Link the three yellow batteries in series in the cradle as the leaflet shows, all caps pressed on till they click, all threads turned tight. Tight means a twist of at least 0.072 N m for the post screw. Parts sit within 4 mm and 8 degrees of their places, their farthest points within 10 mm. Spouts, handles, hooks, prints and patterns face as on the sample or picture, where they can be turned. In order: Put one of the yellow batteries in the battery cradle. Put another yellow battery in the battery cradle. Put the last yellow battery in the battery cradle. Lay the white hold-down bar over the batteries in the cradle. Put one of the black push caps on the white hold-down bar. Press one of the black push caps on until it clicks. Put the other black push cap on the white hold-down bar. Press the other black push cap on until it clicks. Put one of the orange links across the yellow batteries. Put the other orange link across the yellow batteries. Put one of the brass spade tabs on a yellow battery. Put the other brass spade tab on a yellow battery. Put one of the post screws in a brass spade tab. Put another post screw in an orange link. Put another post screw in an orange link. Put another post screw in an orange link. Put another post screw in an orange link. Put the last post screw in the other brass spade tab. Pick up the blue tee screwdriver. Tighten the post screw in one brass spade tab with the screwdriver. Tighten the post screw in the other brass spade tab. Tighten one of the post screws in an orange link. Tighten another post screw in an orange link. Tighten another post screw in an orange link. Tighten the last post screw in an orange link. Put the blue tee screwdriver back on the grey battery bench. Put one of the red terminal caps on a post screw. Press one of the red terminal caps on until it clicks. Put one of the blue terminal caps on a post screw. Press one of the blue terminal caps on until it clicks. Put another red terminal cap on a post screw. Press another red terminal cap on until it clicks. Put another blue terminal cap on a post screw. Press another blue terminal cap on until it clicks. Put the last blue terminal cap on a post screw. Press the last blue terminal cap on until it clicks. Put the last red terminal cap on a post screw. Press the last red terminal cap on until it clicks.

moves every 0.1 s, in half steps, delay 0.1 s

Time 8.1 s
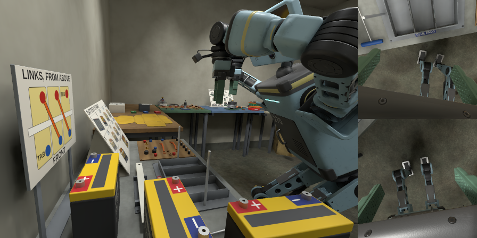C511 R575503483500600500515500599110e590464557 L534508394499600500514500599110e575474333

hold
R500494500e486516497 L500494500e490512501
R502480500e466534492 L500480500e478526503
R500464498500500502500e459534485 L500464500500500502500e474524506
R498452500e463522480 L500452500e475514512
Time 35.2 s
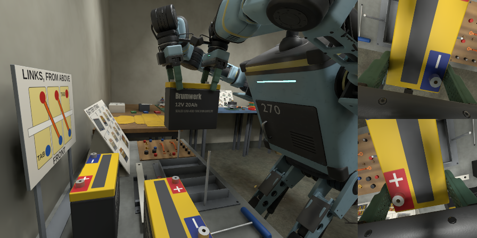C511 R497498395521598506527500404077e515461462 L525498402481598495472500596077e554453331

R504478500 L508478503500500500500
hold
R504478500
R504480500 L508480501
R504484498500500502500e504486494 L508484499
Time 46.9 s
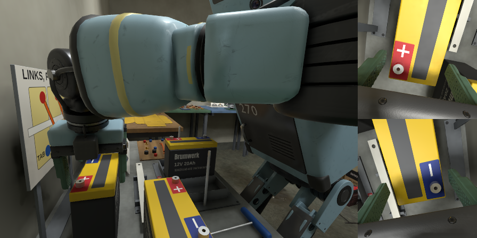C511 R450548354506598480404500473092e483487433 L459549325494598520596500528092e532491282

R500514500 L500516502
R500506500
hold
hold
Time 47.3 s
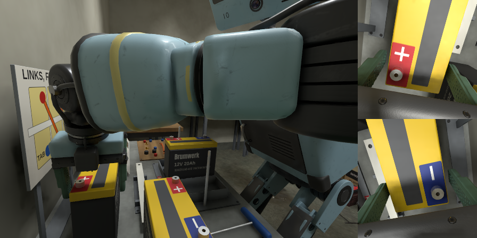C511 R450551354506598480404500473092e483488433 L459552325494598520596500528092e532493282

hold
R500500500500500500460 L500500500500500500460
R500500500500500500460 L500500500500500500460
R500500500500500500460 L500500500500500500460
R500500500500500500490 L500500500500500500460
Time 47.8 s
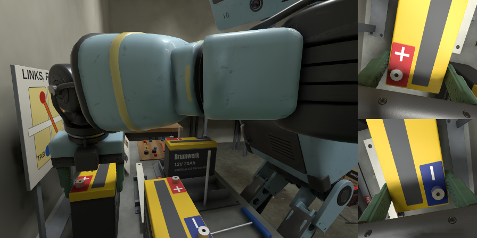C511 R450551354506598480404500473077e483488433 L459552325494598520596500528077e532493282

R500500500500500500490 L500500500500500500490
R500500500500500500490 L500500500500500500490
L500500500500500500490
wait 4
R500494500 L500494500
R500488500e500486498 L500488500e500486498
R500482500 L500482500
R500478500 L500476500
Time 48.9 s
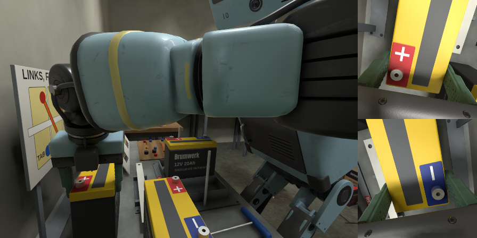C511 R450551354506598480404500473077e483487433 L459552325494598520596500528077e532491282

R500476500
R500472500 L502472500
R502462500 L502460500
R502448500 L504448500
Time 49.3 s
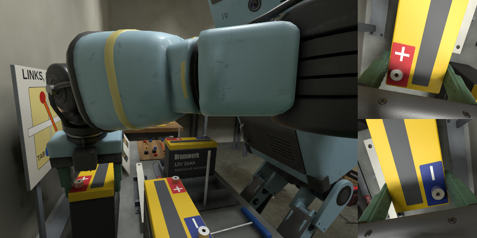C511 R450550354507598480404501473077e483486433 L458552325495598520596499528077e532491282

R504438502 L504438502
R506440504 L506422500
R504432504 L506432500
R502442506 L504444502
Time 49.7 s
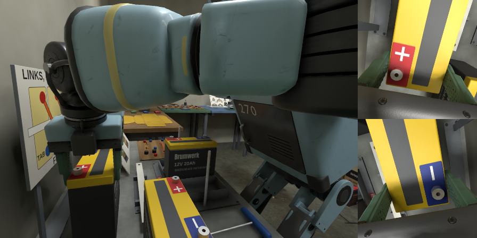C511 R450542354507598479404501473077e483482433 L458543324495598519596499528077e532487282

R502462506 L504464502502500502500
hold
hold
hold
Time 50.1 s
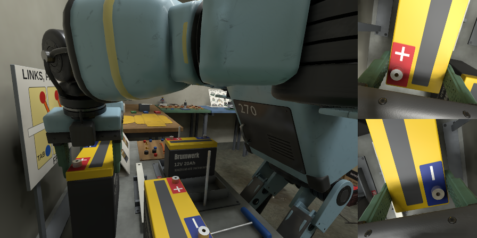C511 R450540354507598480404501473077e483482433 L458541325495598520596500528077e532487282

R504466504 L506466500
R504456504 L506458500
R504442504 L506442500
R504430504 L506430500
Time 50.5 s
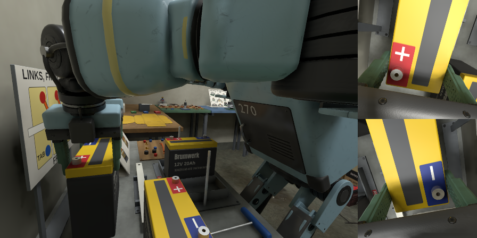C511 R450537354507598480404501473077e483480433 L458538325495598520596499528077e532485282

R504414504e502464498 L506414500
R502404504e506456496 L506404500e502458502
R502394504e508448495 L506394500e497454508
R504390504e510446495 L506390500e499450510
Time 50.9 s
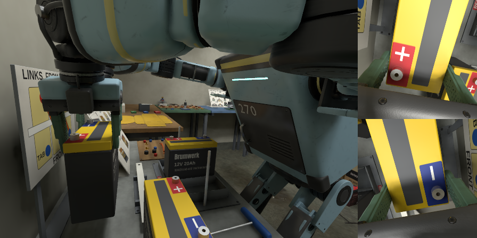C511 R450523354507598480404501472077e484473432 L458524325495598520596499529077e531479283

R504390506500502504500e512448495 L508390503500502502500e497448512
R507394509500504504500e512450495 L508394503500504502500e497452512
R511404513500508504500e514446505 L510404507500508502500e497448518
R517416519500514504500e509448517 L509416511498514502500
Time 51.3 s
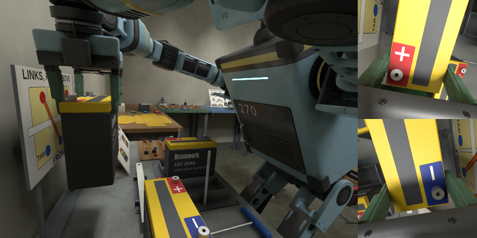C511 R451506354506598480403501475077e486464431 L458507325495598521597499526077e531470285

R524430526500518504500e504458532 L511430517498518502500
R530442530500522502500e501468542 L513442521500522502500
R538454533500528502500e501470550 L514454525500528502500
R542460535500532502500e502468554 L514462527500532502500
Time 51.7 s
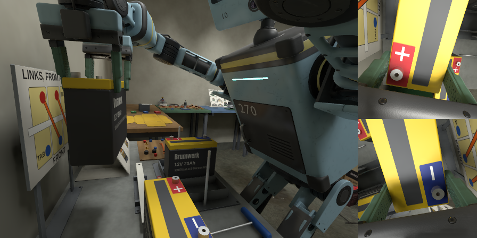C511 R456499359502598479400501491077e486459440 L459500329498598521600500510077e529466289

R546466537500534502500e505468552 L516466531500534502500
R546468537502534502500e507470547 L516470533500534502500
R546470535500532502500e509470545 L516472533500532502500
R544470533500532502500e511468539 L514470533500532502500
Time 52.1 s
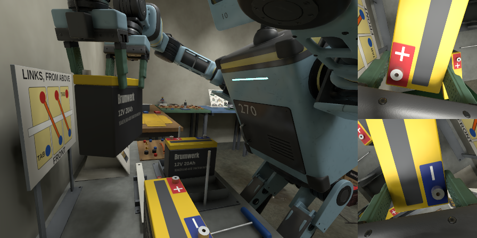C511 R465497366497598480401500516077e486454451 L460499336503598521599500485077e527466293

R546472531500534502500e514468535 L514472535500534500500
R546472531500534502500e514468529 L514474535500534500500
R544472529500532502500e514470527 L516474537500532500500
R544474527500530502500e517470523 L516474535500532502500
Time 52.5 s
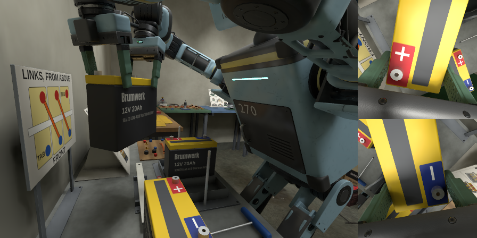C511 R473497371492598481409500541077e488449458 L462498344509598520592500460077e524466299

R544474527500532502500e519468519 L516474537498532502500
R544474525502532502500e517470517 L515476539498532502500
R542472525502532500500e517470513 L515474539500532502500
R543474523502532500500e517472511 L515476539498532502500
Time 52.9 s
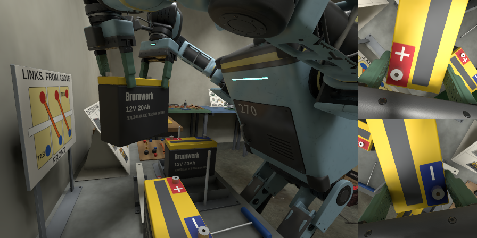C511 R482497376487598484422500563077e491444462 L464498352513597518579501439077e521466305

R541476521500530500500 L516476537498530502500
R537474518500528502500e506492506 L516476535498528502500
R531474516502522502500e502496502 L514476529498522502500
R525476512502518500500e508488501 L513478523498518502500
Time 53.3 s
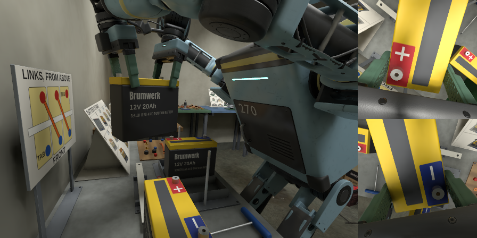C511 R488497380484598487437500578077e492443463 L466498360517597515564501423077e519466312

R519476509500512500500e510486501 L509478515498512502500
R516476505500508500500e508488501 L509476509498508502500e503488508
R512476503e506490498 L506476504e506486504
R510478503e506490498 L506478502498502504500e504488500
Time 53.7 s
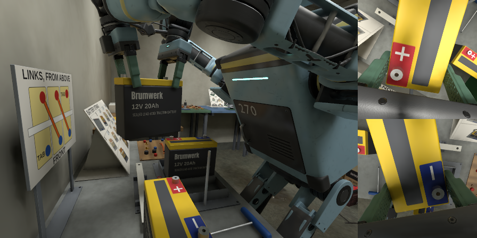C511 R490497380484598488442500582077e493442464 L467498362518597514559500419077e519465314

Re506490498 Le502490498
L504476500e504480506
R508476503 Le504482506
hold
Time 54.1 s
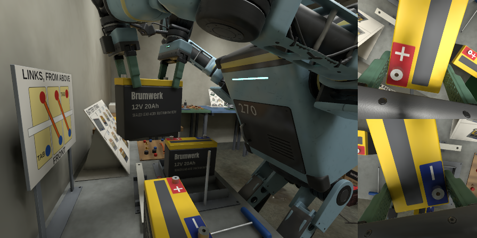C511 R490497380483598488442500582077e493442464 L466498363518597514559500419077e519465314

R510476503502500500500
hold
B497500496
B490498484
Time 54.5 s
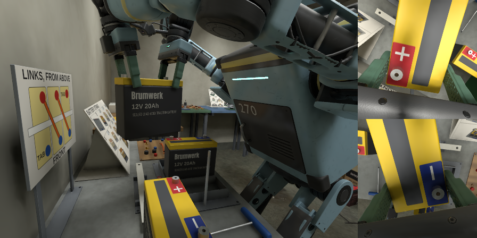C511 R490497381483598489443500582077e494442464 L466498363518597514559501419077e519465314

B480497467
B471496451
B464496440
R516474507 B460496435
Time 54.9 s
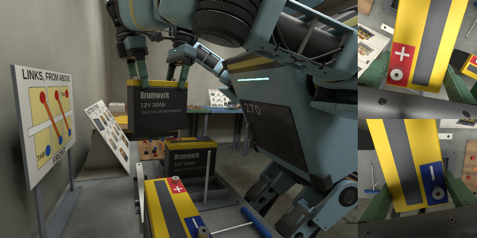C511 R499497400482598491454500589077e514442482 L473498385519597511547500412077e519465330

B460496435
L506478494498500502500 B464496440
B471497450
B479498464
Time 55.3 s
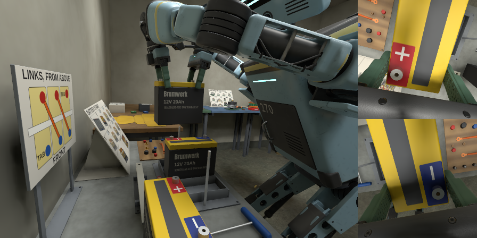C511 R517496423481598495471500596077e545442500 L489498414521597507530501405077e523465350

B489499482
hold
hold
hold
